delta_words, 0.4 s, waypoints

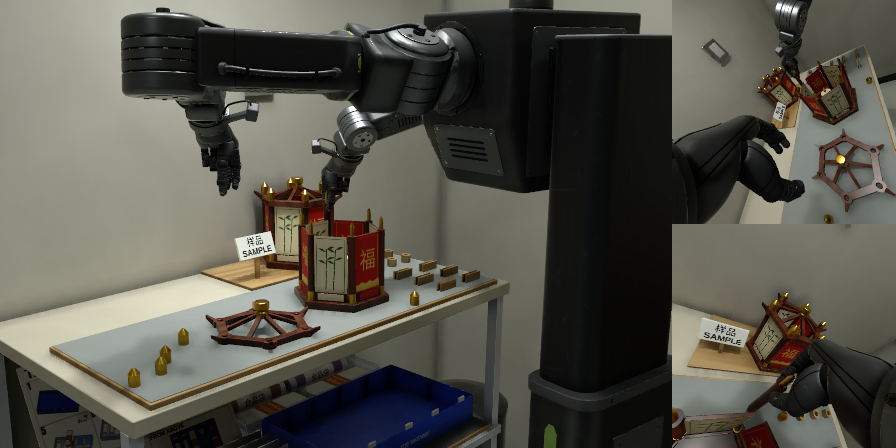R -19 325 1633, -13 99 -3, -26 0 97, 4, tips 12 26 104, 13 49 106, 6 37 54, -8 34 49, -16 32 47. L -182 223 1292, 0 100 0, -9 0 -100, 43, tips 12 -11 104, 20 -67 105, 6 -67 105, -8 -34 55, -18 -33 50. Base. Camera 507, 0 22 98, 100 0 0

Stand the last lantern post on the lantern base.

R right 2 down 1 near 8 tipaway 0 close 4t501512496i502489496m500500500r500500500l501500500 L right 0 close 1t500500500i500500500r500500500l500500500 B500500500
